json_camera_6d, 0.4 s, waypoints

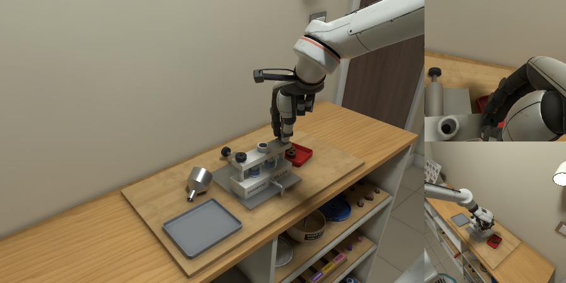R 185 -22 849, 4 85 52, -3 -52 85, 17, tips 22 47 176, 34 85 178, 8 85 177, -14 60 80, -31 59 72. Base. Camera 577, -4 -85 -52
{"arm": {"position": [0.185, -0.022, 0.849], "rotation": [-0.999, 0.050, -0.007, -0.032, -0.520, 0.853], "gripper": 0.017, "thumb": [0.022, 0.047, 0.176], "index": [0.034, 0.085, 0.178], "middle": [0.008, 0.085, 0.177], "ring": [-0.014, 0.060, 0.080], "little": [-0.031, 0.059, 0.072]}, "base": [0.000, 0.000, 0.000]}

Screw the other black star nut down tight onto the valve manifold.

{"arm": {"position": [0.186, -0.022, 0.849], "rotation": [-0.829, -0.258, 0.495, 0.557, -0.452, 0.697], "gripper": 0.002, "thumb": [0.022, 0.065, 0.171], "index": [0.032, 0.073, 0.175], "middle": [0.008, 0.077, 0.174], "ring": [-0.014, 0.060, 0.079], "little": [-0.030, 0.059, 0.072]}, "base": [0.000, 0.000, 0.000]}
